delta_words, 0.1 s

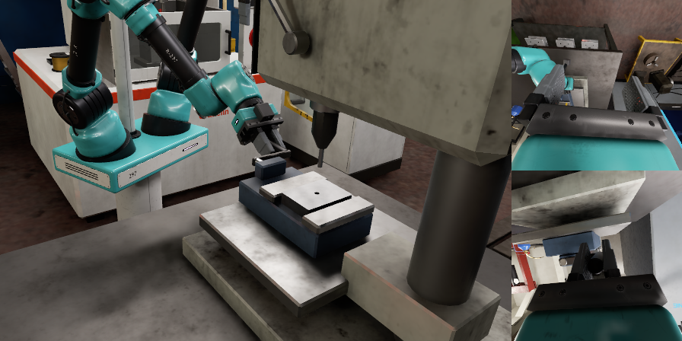R 54 372 881, 47 59 -65, 81 -1 58, 19. L 25 138 1169, 0 100 0, 88 0 47, 94. Camera 520, 2 43 90, 100 -5 0

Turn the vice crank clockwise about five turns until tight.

R left 15 up 52 near 13 tipnear 1 close 18 L right 0 tipaway 0
